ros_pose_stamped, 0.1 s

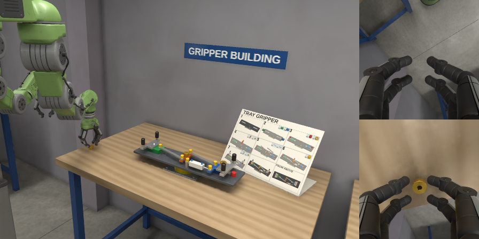R 493 118 886, -1 0 -100, -97 25 0, 27, tips 18 -22 145, 18 21 146, -18 21 146, -18 -22 145. L 426 402 1010, 0 0 -100, -83 55 0, 23, tips 19 19 146, 18 -19 146, -18 -19 146, -18 18 146. Base. Camera -465 -1075 1534, 80 52 -32, 56 -83 4
right_pose: {position: {x: 0.4934, y: 0.1179, z: 0.8863}, orientation: {x: 0.612, y: -0.791, z: -0.001, w: 0.003}}
right_gripper: {position: 0.0270}
right_thumb: {thumb_x: 0.0184, thumb_y: -0.0222, thumb_z: 0.1455}
right_index: {index_x: 0.0184, index_y: 0.0208, index_z: 0.1455}
right_middle: {middle_x: -0.0184, middle_y: 0.0210, middle_z: 0.1456}
right_ring: {ring_x: -0.0184, ring_y: -0.0217, ring_z: 0.1454}
left_pose: {position: {x: 0.4257, y: 0.4023, z: 1.0104}, orientation: {x: 0.473, y: -0.881, z: 0.000, w: 0.000}}
left_gripper: {position: 0.0226}
left_thumb: {thumb_x: 0.0186, thumb_y: 0.0193, thumb_z: 0.1462}
left_index: {index_x: 0.0184, index_y: -0.0193, index_z: 0.1464}
left_middle: {middle_x: -0.0184, middle_y: -0.0194, middle_z: 0.1462}
left_ring: {ring_x: -0.0184, ring_y: 0.0184, ring_z: 0.1460}
base: {forward: 0.0000, left: 0.0000, turn_left: 0.000}

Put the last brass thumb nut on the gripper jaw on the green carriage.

right_pose: {position: {x: 0.4927, y: 0.1176, z: 0.8785}, orientation: {x: 0.612, y: -0.791, z: -0.001, w: 0.003}}
right_gripper: {position: 0.0166}
right_thumb: {thumb_x: 0.0184, thumb_y: -0.0152, thumb_z: 0.1445}
right_index: {index_x: 0.0184, index_y: 0.0118, index_z: 0.1435}
right_middle: {middle_x: -0.0184, middle_y: 0.0110, middle_z: 0.1436}
right_ring: {ring_x: -0.0184, ring_y: -0.0117, ring_z: 0.1434}
left_pose: {position: {x: 0.4257, y: 0.4022, z: 1.0104}, orientation: {x: 0.473, y: -0.881, z: 0.000, w: 0.000}}
left_thumb: {thumb_x: 0.0186, thumb_y: 0.0194, thumb_z: 0.1462}
left_index: {index_x: 0.0184, index_y: -0.0199, index_z: 0.1464}
left_middle: {middle_x: -0.0184, middle_y: -0.0195, middle_z: 0.1461}
left_ring: {ring_x: -0.0184, ring_y: 0.0185, ring_z: 0.1459}
